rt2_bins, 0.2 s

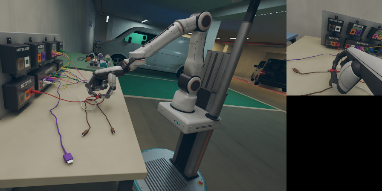R 633 -13 925, 28 31 -91, 85 -52 9, 0, tips 24 52 154, 32 79 157, 9 64 89, -15 61 79, -31 60 72. Base. Camera 808 677 1210, -50 -81 -31, -86 47 18

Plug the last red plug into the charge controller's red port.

0 149 101 130 120 127 91 255 128 128 128 128 128 128 128 128 128 128 128 128 128 128 128 128 128 128
